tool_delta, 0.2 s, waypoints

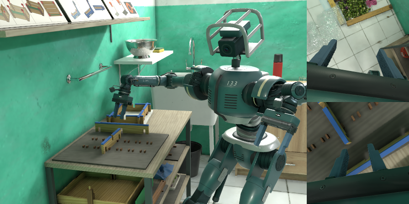R -212 561 1817, -26 91 -32, -80 -2 60, 40. L 371 453 1071, -45 83 -32, -58 -1 81, 84. Base. Camera 681, -1 26 97, 100 3 0

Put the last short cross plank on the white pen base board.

R546474520507499486500 L500500500
